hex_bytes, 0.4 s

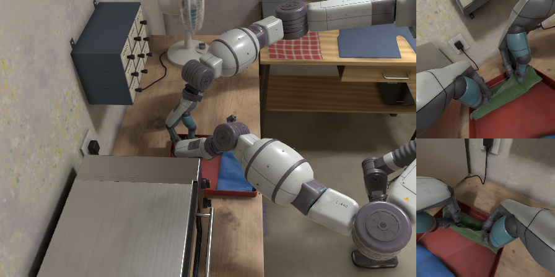R -111 983 877, 30 90 -31, -95 29 -8, 0, tips 21 51 151, 31 67 154, 6 65 152. L -110 975 766, -15 99 8, 98 16 -9, 0, tips 22 -49 154, 32 -64 156, 7 -61 153. Base. Camera 1855, -3 74 67, 100 4 0

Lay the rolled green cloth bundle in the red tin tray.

8047B18247E38057F5FFF80080080080080080080080080080486B8088107FB802FFF800800800800800800800800800800800800
